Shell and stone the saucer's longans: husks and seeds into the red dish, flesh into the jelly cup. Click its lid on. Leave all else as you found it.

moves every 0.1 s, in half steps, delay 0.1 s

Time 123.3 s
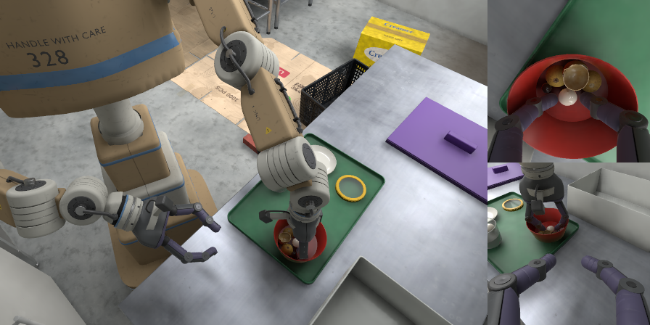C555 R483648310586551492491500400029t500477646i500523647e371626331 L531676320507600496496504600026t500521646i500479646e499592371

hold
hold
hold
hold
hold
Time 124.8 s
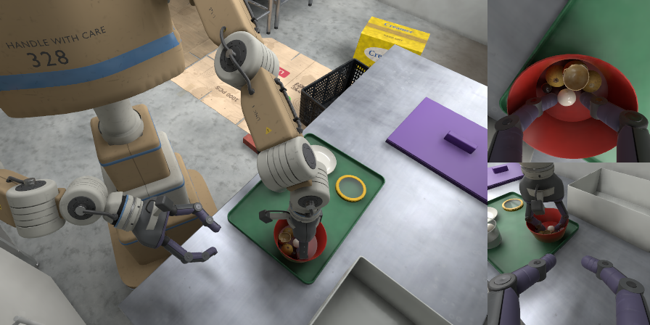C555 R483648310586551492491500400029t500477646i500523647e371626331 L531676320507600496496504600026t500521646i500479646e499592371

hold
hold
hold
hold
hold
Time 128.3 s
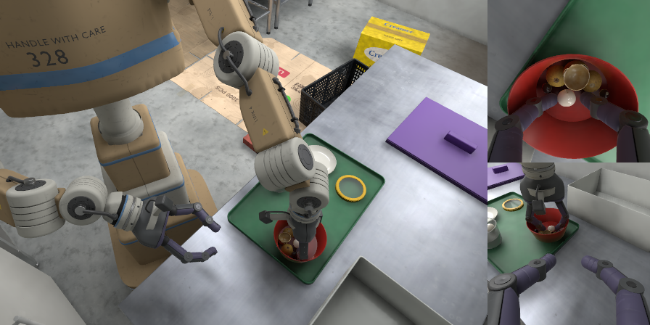C555 R483648310586551492491500400029t500477646i500523647e372626331 L531676320507600497496503600026t500522646i500479646e499592371

hold
hold
hold
Lt500501501
hold
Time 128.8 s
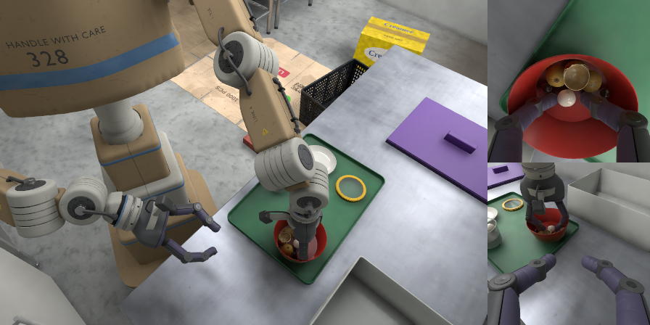C555 R483648310586551492491500400029t500477646i500523647e372626331 L531676320507600497496503600026t500522646i500479646e499592371

hold
hold
hold
hold
hold
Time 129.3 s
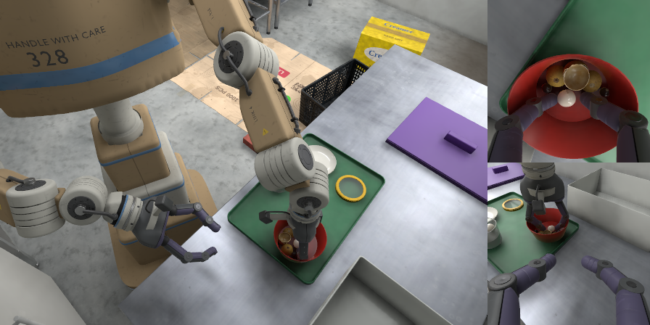C555 R483648310586551492491500400029t500477646i500523647e372626331 L531676320507600497496503600026t500521646i500479646e499592371

hold
hold
hold
hold
hold
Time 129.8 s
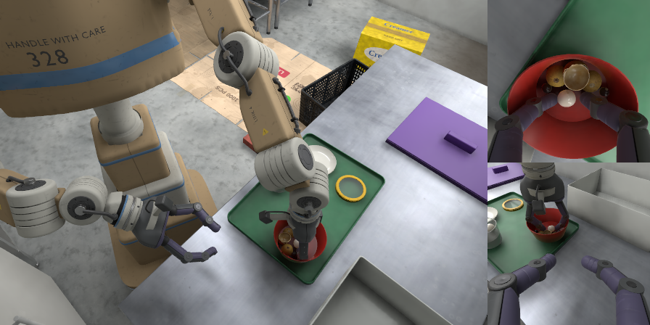C555 R483648310586551492491500400029t500477646i500523647e372626331 L531676320507600497496503600026t500521646i500479646e499592371

hold
hold
L498510502
hold
hold
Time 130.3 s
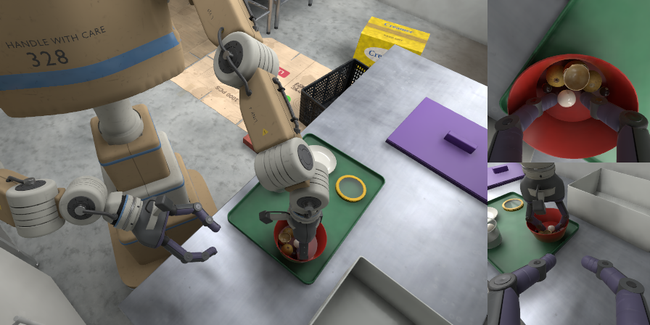C555 R483648310586551492491500400029t500477646i500523647e372626331 L531676320507600497496503600026t500522646i500479646e499592371

hold
hold
hold
Lt500500501
hold
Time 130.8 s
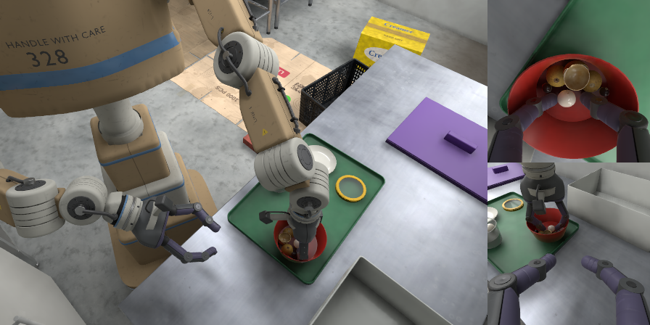C555 R483648310586551492491500400029t500477646i500523647e372626331 L531676320507600497496503600026t500522646i500479646e499592371

hold
L498506504
L498500506
hold
Lt500501501
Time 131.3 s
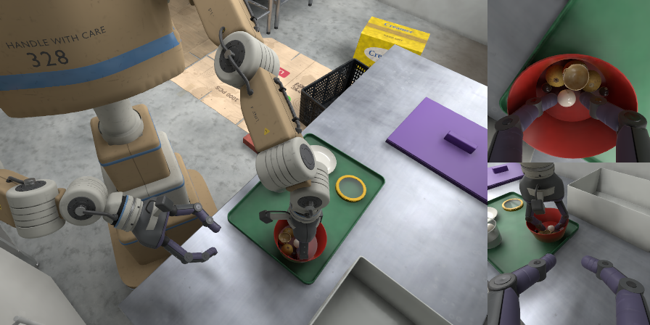C555 R484648310586551492491500400029t500477646i500523647e372626331 L531676320507600497496504600026t500521646i500479646e499592371

hold
hold
hold
Lt500501500
hold
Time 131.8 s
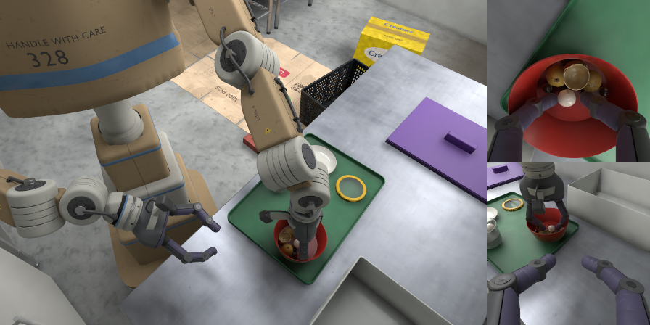C555 R483648310586551492491500400029t500477646i500523647e371626331 L531676320507600496496504600026t500521647i500479646e500592371

hold
hold
hold
hold
Lt500495500i500505500
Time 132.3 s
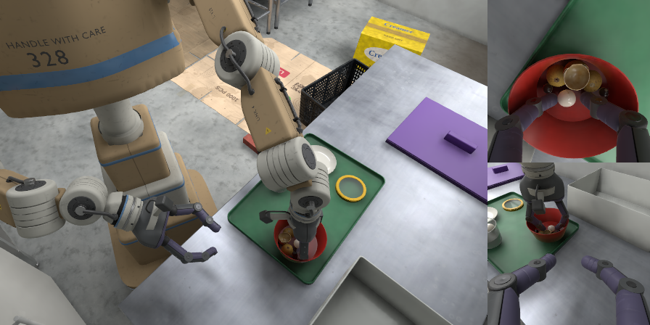C555 R483648310586551492491500400029t500477646i500523647e371626331 L531676320507600496496504600026t500522646i500479646e500592371

Lt500494500
hold
Lt500494500i500505500
Lt500498499i500503499
Lt500495498i500508497
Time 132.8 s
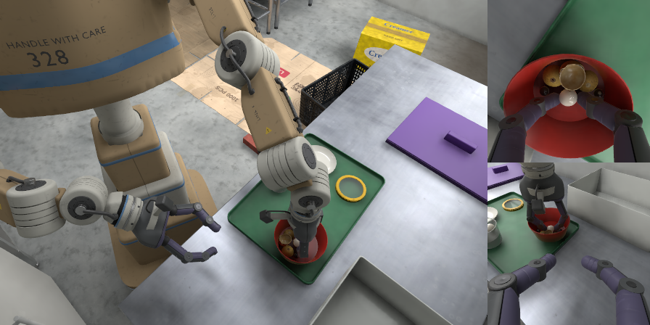C555 R483648310586551492491500400029t500477646i500523647e371626331 L531676320507600496496504600018t500517647i500483647e500592371

Lt500493497i500512495
Lt500492497i500511496
hold
hold
hold
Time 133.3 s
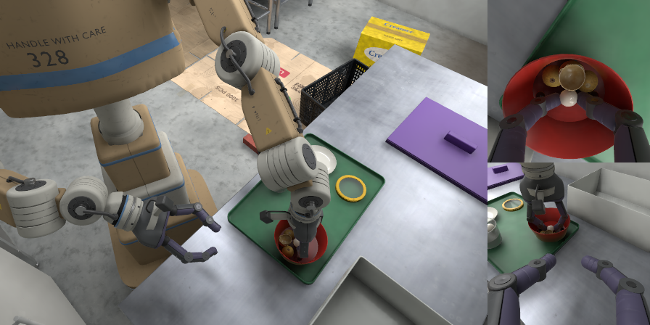C555 R484648310586551492491500400029t500477646i500523647e371626331 L531676320507600496496504600015t500516646i500484646e500592371

hold
hold
hold
hold
hold
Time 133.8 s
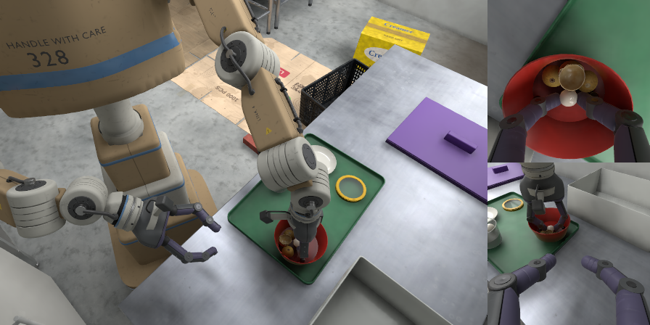C555 R484648310586551492491500400029t500477646i500523647e371626331 L531676320507600496496504600015t500516646i500484646e500592371

hold
hold
hold
hold
hold
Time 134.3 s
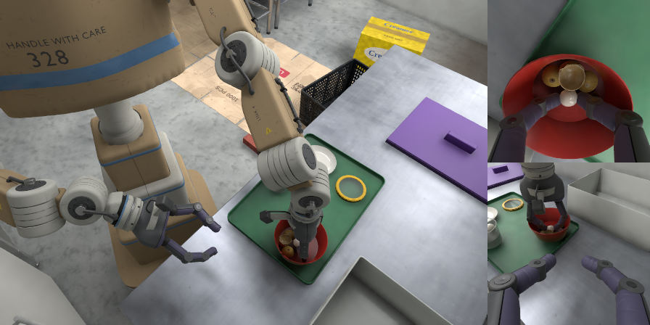C555 R484648310586551492491500400029t500477646i500523647e371626331 L531676320507600496496504600015t500516646i500484646e500592371

hold
hold
hold
hold
hold
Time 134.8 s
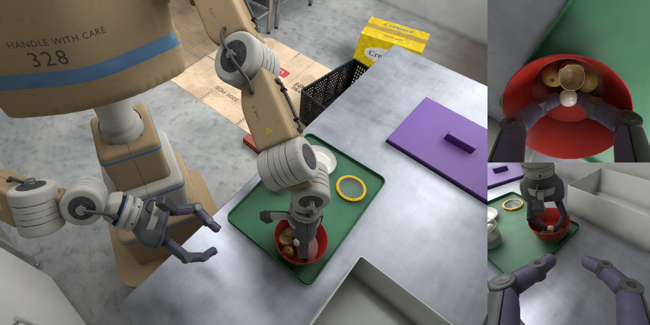C555 R484648310586551492491500400029t500477646i500523647e371626331 L531676320507600496496504600015t500516646i500484646e500592371

hold
hold
hold
hold
hold
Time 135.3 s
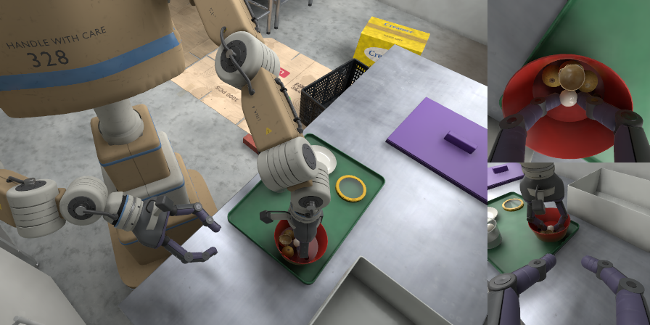C555 R484648310586551492491500400029t500477646i500523647e371626331 L531676320507600496496504600015t500516646i500484646e500592371

hold
hold
hold
hold
hold
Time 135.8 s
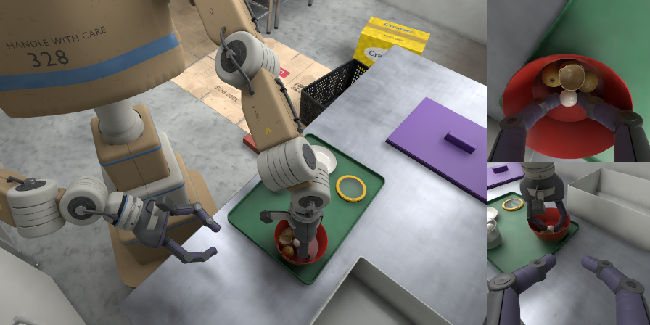C555 R484648310586551492491500400029t500477646i500523647e371626331 L531676320507600496496504600015t500516646i500484646e500592371

hold
hold
hold
hold
hold
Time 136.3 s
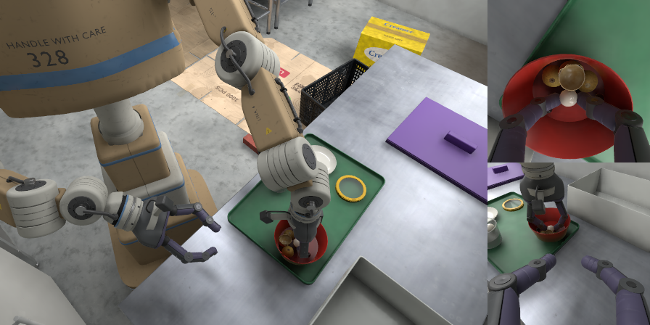C555 R484648310586551492491500400029t500477646i500523647e371626331 L531676320507600496496504600015t500516646i500484646e500592371

hold
hold
L496502506
L496504506
hold
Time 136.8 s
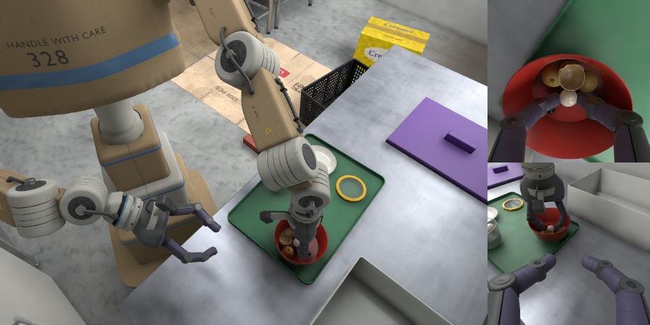C555 R483648310586551492491500400029t500477646i500523647e371626331 L531676320507600496496504600015t500516645i500484646e500592371

hold
L496500504
L496496506
L498490506
L500486506
